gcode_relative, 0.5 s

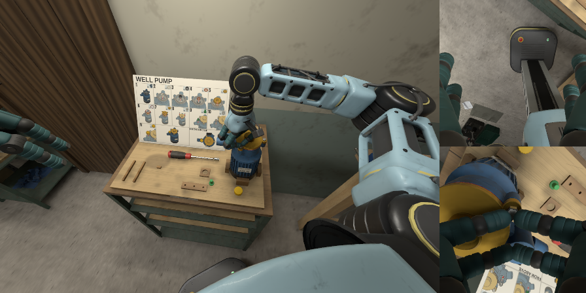R 416 -226 1009, -1 0 -100, -7 100 0, 1, tips 19 -9 110, 19 9 109, -19 5 108, -19 -6 107. L 362 196 1205, 0 0 -100, 0 -100 0, 112, tips 19 66 131, 19 -66 131, -19 -66 131, -19 66 131. Base. Head -24 49. Camera 125 -32 1391, 60 -27 -75, -41 -91 0

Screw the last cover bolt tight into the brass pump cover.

T1 G91 G1 X-2.5 Y6.6 Z0.0 A0.3 B-0.4 C19.9 S10.3
T1 M100 (thumb) 0.0 -11.5 4.4
T1 M100 (index) 0.0 15.2 7.0
T1 M100 (middle) 0.0 13.5 5.0
T1 M100 (ring) 0.0 -13.8 5.4
